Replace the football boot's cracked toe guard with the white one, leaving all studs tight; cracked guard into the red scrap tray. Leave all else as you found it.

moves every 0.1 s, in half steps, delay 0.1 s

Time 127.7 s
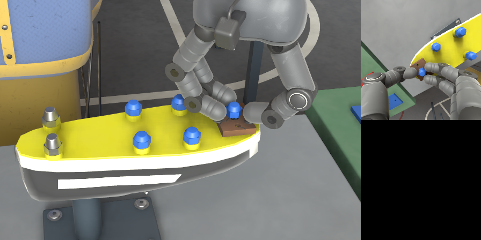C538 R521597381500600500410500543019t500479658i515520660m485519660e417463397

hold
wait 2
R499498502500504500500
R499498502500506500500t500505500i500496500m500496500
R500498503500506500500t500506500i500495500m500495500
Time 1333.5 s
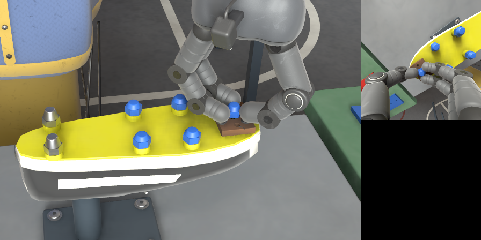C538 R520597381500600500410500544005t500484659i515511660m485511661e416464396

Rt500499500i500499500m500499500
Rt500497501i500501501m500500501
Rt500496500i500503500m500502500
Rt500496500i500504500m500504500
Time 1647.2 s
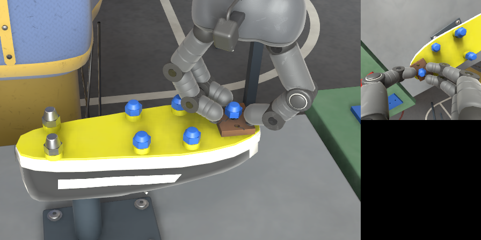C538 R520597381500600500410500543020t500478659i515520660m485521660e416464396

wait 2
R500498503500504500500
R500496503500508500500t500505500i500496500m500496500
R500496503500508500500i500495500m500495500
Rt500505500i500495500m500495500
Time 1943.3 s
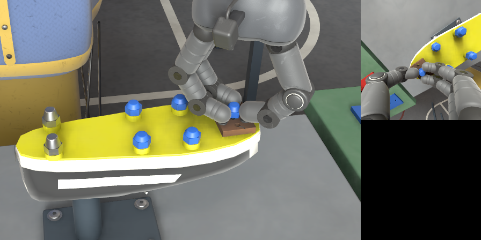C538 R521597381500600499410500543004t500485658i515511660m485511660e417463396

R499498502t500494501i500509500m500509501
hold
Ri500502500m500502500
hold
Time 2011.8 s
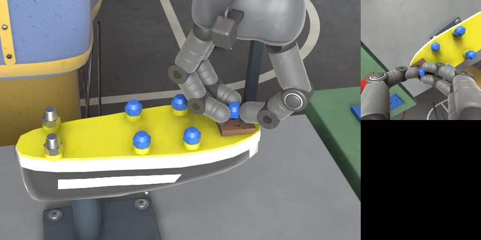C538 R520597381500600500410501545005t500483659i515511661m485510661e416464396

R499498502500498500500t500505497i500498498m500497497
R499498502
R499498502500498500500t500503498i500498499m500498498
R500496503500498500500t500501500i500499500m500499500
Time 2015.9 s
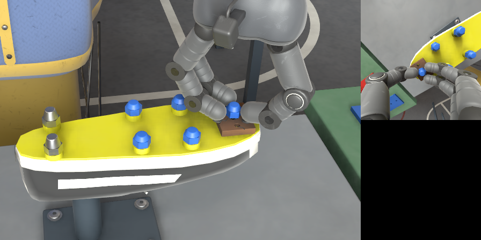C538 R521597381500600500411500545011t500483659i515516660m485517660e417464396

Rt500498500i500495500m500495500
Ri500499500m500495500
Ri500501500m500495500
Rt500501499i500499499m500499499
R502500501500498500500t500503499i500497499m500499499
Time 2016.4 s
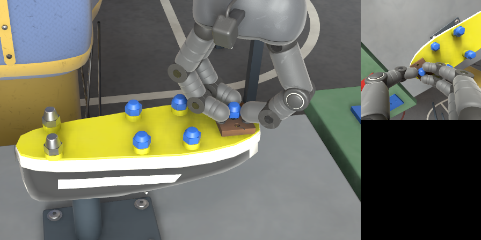C538 R521597381500600500410500545007t500482659i515513660m485511661e417464396

Rt500504498m500499498
R500498500500498500500t500502499i500498499m500499499
R499498502500498500500t500499500i500501500m500502500
Rt500496501i500505500m500506500
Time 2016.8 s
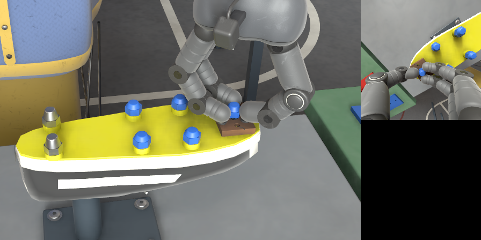C538 R521597381500600500410500543005t500484658i515512660m485511660e417464396

Rt500494501i500508500m500509500
Ri500508500m500508500
Ri500505500
hold
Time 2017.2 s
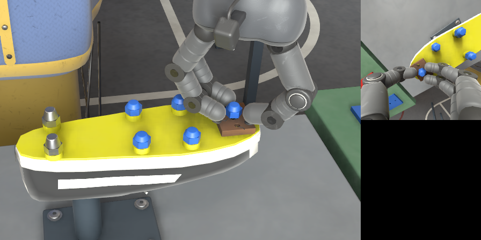C538 R521597381500600500410500543017t500479659i515519660m485519660e417464396

hold
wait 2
R500498503498502499500t500506500i500496500m500496500
Rt500507500i500495500m500495500
R500498503500502500500i500495500m500495500
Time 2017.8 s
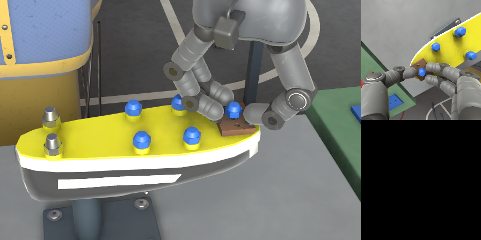C538 R521597381500600499410500544013t500483659i515518660m485518660e416464396

Rt500504500i500495500m500495500
Rt500498499i500495500m500495500
R499498502i500495500m500495500
Ri500500499m500495500
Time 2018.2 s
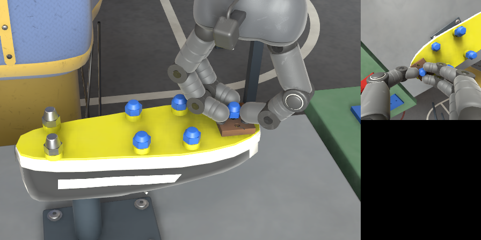C538 R521597381500600500410500544007t500484659i515513660m485513660e417464396

Rt500499500i500501500m500495500
Rt500501500i500499499m500499499
R502498501500498500500t500503499i500497499m500499498
Rt500505499i500495499m500497498
R500498500500498500500t500504498i500495498m500496498
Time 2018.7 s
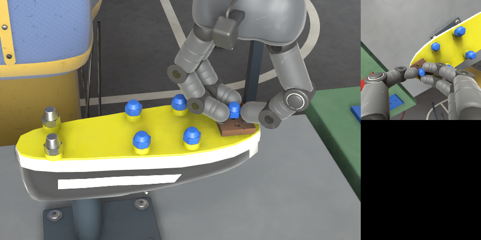C538 R521597381500600500410500543006t500484658i515512660m485511660e417464396

Rt500501499i500499499m500499499
Rt500496500i500505500m500505500
R500496503t500494501i500509501m500509500
Rt500494501i500509501m500509500
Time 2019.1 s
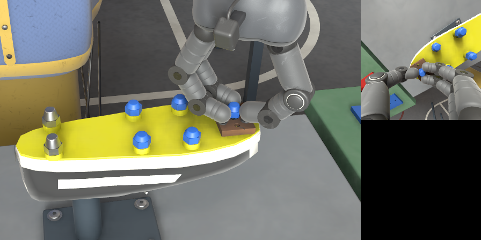C538 R521597381500600500410500543006t500484658i515512659m485512660e417464396

Rm500507500
Ri500502500m500503500
hold
hold
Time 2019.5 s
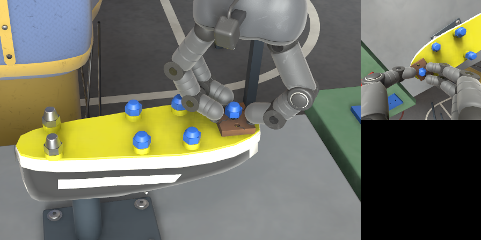C538 R521597381500600500410500543021t500478659i515521660m485521660e417464396

hold
R499500502500502500500
R499500502500504500500t500505500i500495500m500496500
Rt500506500m500495500
Ri500495500m500495500
Rt500504500i500495500m500495500
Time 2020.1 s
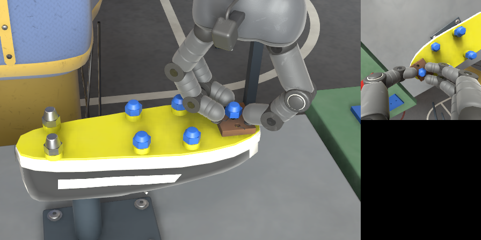C538 R521597381500600500410500545012t500482659i515517660m485518660e416464396

Rt500503500i500495500m500495500
Rt500498500i500495500m500495500
Ri500495500m500495500
R499498502i500500499m500495500
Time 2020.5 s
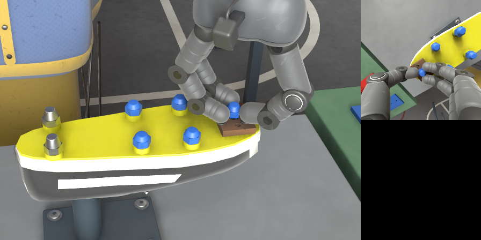C538 R521597381500600500410500544006t500484659i515512661m485513660e416464396

Rm500494500
R502498501500498500500t500503499i500498499m500499499
Rt500505498i500496499m500498498
R502500501500498500500t500505498i500495498m500497497
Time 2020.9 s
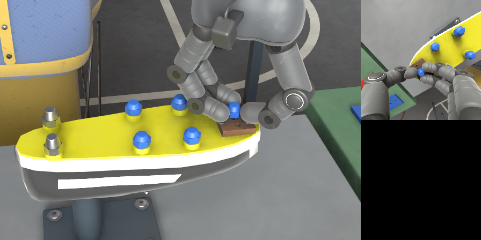C538 R520597381500600500410500544006t500482659i515512660m485510661e416464396

Rt500502499i500499499m500500498
Rt500497500i500506500m500506499
Rt500494501i500510501m500509500
Rt500494501i500510501m500509501
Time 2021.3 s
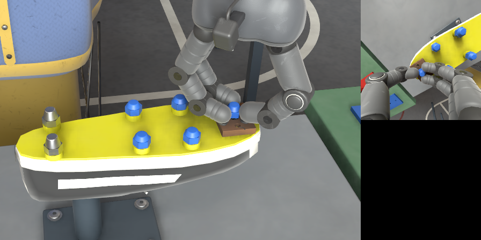C538 R521597381500600500410500543008t500483658i515513660m485514659e417464396

Ri500506500
Rm500502500
R499498502
hold
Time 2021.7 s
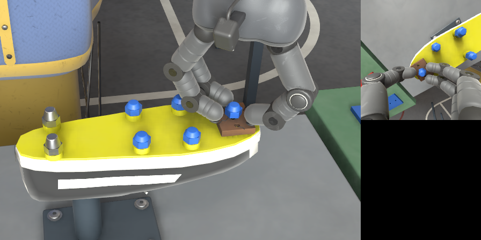C538 R521597381500600500410500543020t500478659i515521660m485520660e416464396

hold
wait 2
R500496503500502500500t500505500i500496500m500496500
Rt500506500i500495500m500495500
Rm500495500
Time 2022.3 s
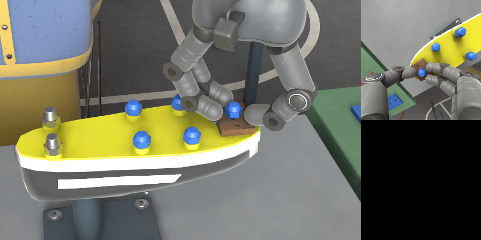C538 R521597381500600500410500544019t500479659i515520660m485520660e416464396

R499498502t500504500i500495500m500495500
Rt500503500i500495500m500495500
Rt500498500i500495500m500495500
Ri500495500m500495500
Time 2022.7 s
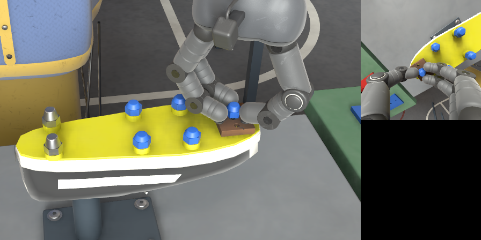C538 R521597381500600500410500544007t500484659i515514660m485514660e416464396

Ri500495500m500494499
Rt500502499i500500499m500499499
Rt500504498i500499498m500498498
R502498501500498500500t500506497i500498498m500497497
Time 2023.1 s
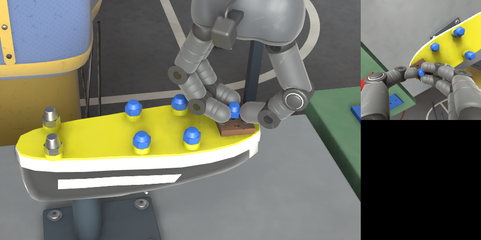C538 R520597381500600500410500544006t500483659i515510660m485511661e416464395

Rt500504498i500498499m500497498
Rt500500501i500499500m500499500
Rt500497501i500501501m500501501
Rt500496500i500503500m500502500
Rt500495500i500504500m500504500
Rt500495500i500505500m500505500
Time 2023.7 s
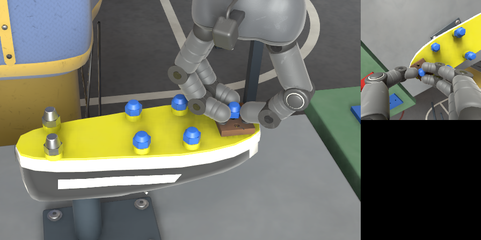C538 R520597381500600500410500543008t500482659i515511660m485512661e416464396

Ri500508500m500509500
Rt500499500
Rm500504499
hold
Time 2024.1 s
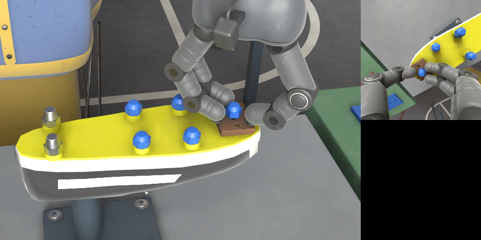C538 R521597381500600500410500543020t500478659i515519660m485520661e416464396

Rm500499500
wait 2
R500498503498502499500t500505500i500496500m500496500
Ri500495500m500495500
R500498503500502500500m500495500
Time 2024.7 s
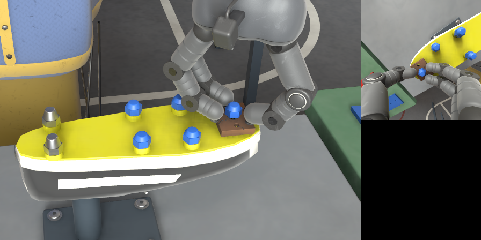C538 R521597381501600500410501544016t500480659i515519660m485519660e416464396

Rt500503500i500495500m500495500
Rt500503500i500495500m500495500
Rt500503500i500495500m500495500
Rt500501500i500495500m500495500
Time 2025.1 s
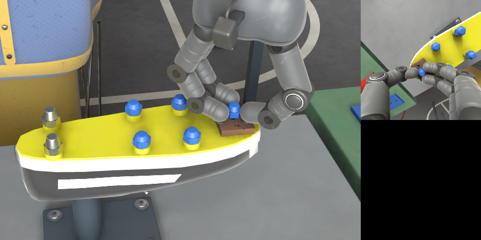C538 R521597381500600500410500544007t500484659i515513660m485513660e416464395

R499498502t500499500i500501500m500494500
Rt500501499i500499499m500499499
R499500502500498500500t500503498i500498499m500499498
Rt500505497i500496498m500498497
R500498503499498502500t500503498i500498499m500498498
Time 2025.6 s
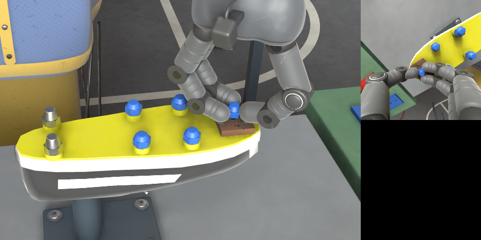C538 R520597381500600500410500544005t500484658i515512660m485511660e416464395

Rt500501500i500501500m500499500
Rt500498501i500502500m500501501
Rt500497501i500503500m500502501
R499498502t500496500i500504500m500504500
Rt500495500i500505500m500505500
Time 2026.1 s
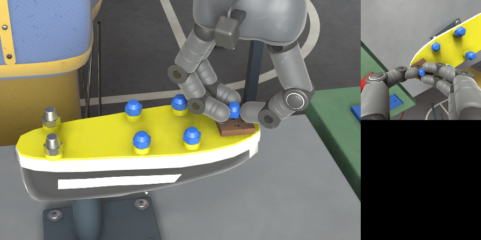C538 R521597381500600500410500543008t500483659i515513660m485512661e417464396

Rt500496500i500507501m500510500
Ri500505500m500507500
Rm500504500
hold
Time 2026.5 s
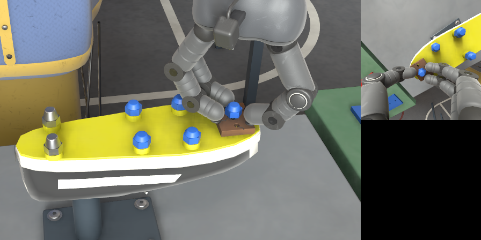C538 R520597381500600500410500543019t500478659i515520660m485520661e417464396

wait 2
R502498501500502500500t500506499i500496500m500495499e500500500
Ri500495500m500494499
R500498503500502500500t500506500
Ri500495500m500495500
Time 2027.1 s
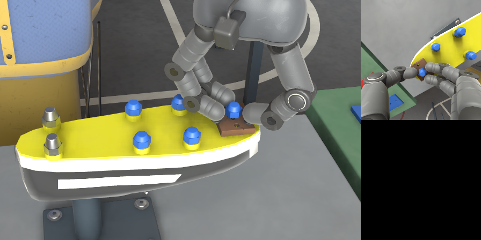C538 R521597381500600500410500544013t500482658i515518660m485518660e417464396

Rt500502500i500495500m500495500
Rt500497500i500495500
Ri500495500m500495500
Ri500501500m500495500
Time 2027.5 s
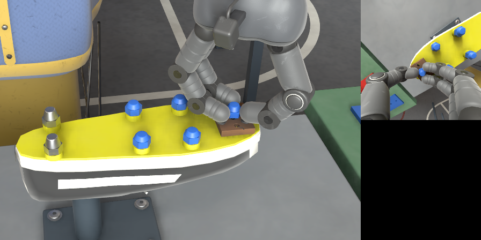C538 R521597381500600500410500544007t500483658i515512660m485512660e417464396

Rm500495500
R502498501500498500500t500503499i500498499m500499499
Rt500505499i500496499m500499498
R500498500500498500500t500505498i500495498m500498497
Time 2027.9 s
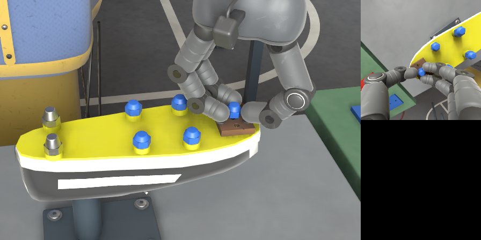C538 R521597381500600500410500543005t500484658i515512660m485511660e417464396

Rt500501499i500499499m500500499
Rt500496500i500505500m500506500
Rt500494501i500509500m500509500
Rt500494501i500509500m500509500
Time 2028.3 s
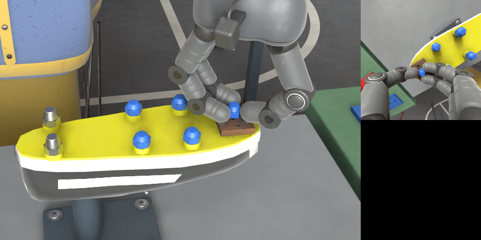C538 R521597381500600500410500543012t500481658i515515660m485515660e417464396

Rm500507500
Ri500502500m500503500
hold
Rm500499500
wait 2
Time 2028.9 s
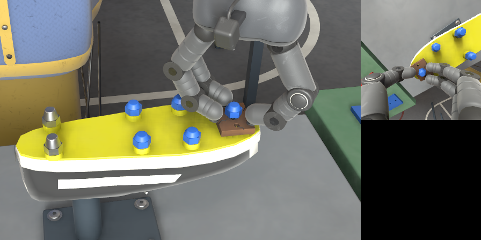C538 R521597381500600500410500543021t500477659i515521660m485521660e417464396

R500498503500502500500
R499498504500504500500t500505500i500496500m500496500
Ri500495500m500495500
Rt500505500i500495500m500495500
Rt500504500i500495500m500495500
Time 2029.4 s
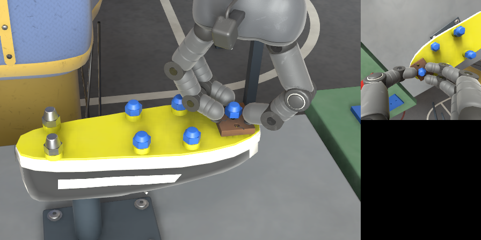C538 R521597381500600500411500545015t500481659i515518660m485518660e417464396

Rt500503500i500495500m500495500
Rt500498500i500495500m500495500
Ri500495500m500495500
Ri500501500m500495500
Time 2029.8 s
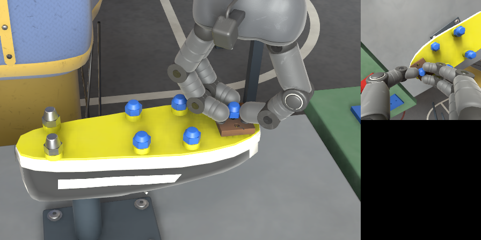C538 R521597381500600500411500545007t500483659i515513660m485512660e417464396

Rt500502499i500499499m500500499
R502498501500498500500t500504498i500498498m500499498
Rt500506498i500496498m500498498
R502498501500496500500t500504498i500497498
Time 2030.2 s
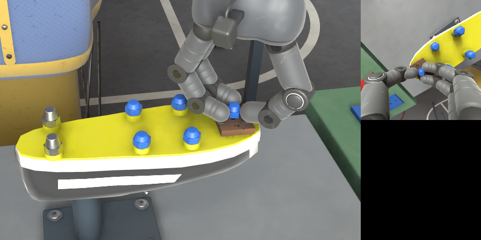C538 R520597381500600500410500544006t500483658i515512660m485511660e417464396

Rt500501499i500500499m500501499
Rt500496500i500505500m500506500
Rt500494501i500509501m500509501
Rt500494501i500508501m500509501
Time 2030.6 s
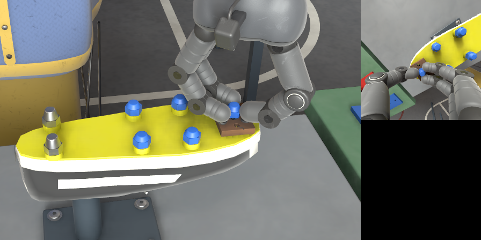C538 R521597381500600500409500542007t500484658i515513659m485512659e417464396

hold
Ri500502500m500502500
hold
hold
hold
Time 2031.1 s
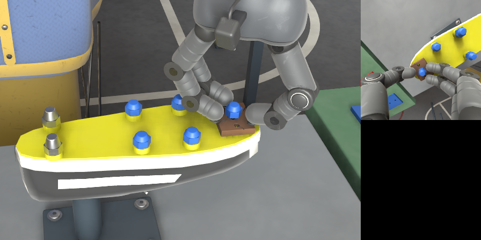C538 R521597381500600500409500543021t500478659i515520660m485521660e417464396

R499498502498504499500
R499498502498506499500t500505500i500495500m500495500
R498498503500504500500t500506500
R499498502i500495500m500495500
Rt500504500i500495500m500495500
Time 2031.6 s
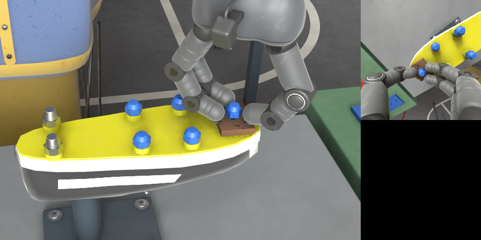C538 R520597381500600500411500545014t500481659i515517660m485517660e416464396

Rt500503500i500495500m500495500
Rt500498500i500495500m500494500
Ri500495500m500494500
Ri500498499m500494499
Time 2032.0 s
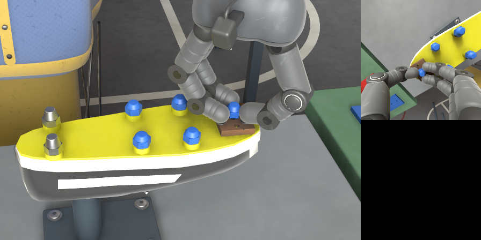C538 R521597381500600500411500545006t500484659i515512661m485513661e416464396

Rt500503499m500499498
R502498501500498500500t500505498i500498498m500498497
R502498501500496500500t500506497i500497498m500497497
R500498503500496500500t500503499i500498499m500497499
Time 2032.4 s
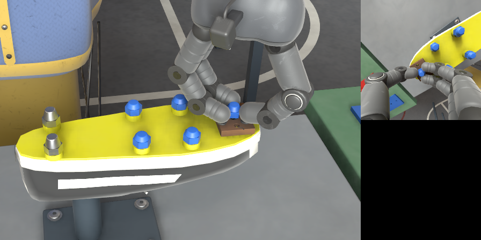C538 R520597381500600500410500544004t500484658i515510660m485511660e416464396

Rt500501500i500499500m500499500
Rt500498500i500501500m500501500
Rt500497500i500502500m500502500
Rt500496500i500504500m500503500
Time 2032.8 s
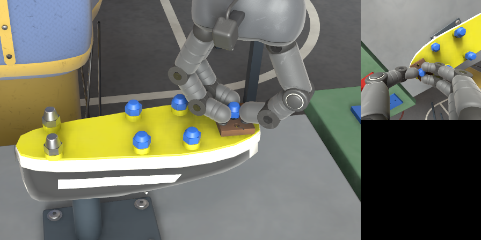C538 R520597381500600500410500543006t500483658i515511660m485512661e416464396

Rt500495500i500505500m500505500
Rt500495500i500510500m500509500
Rt500498500i500507500
Rm500504500
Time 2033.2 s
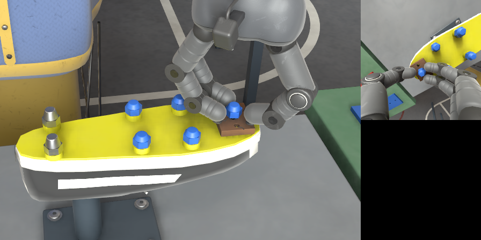C538 R520597381500600500410500543018t500477658i515518660m485519660e416464396

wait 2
R500498500500502500500
R500498500500504500500t500506500i500496500m500495499
R502498501500504500500i500495500
Rt500506500i500495500m500495500
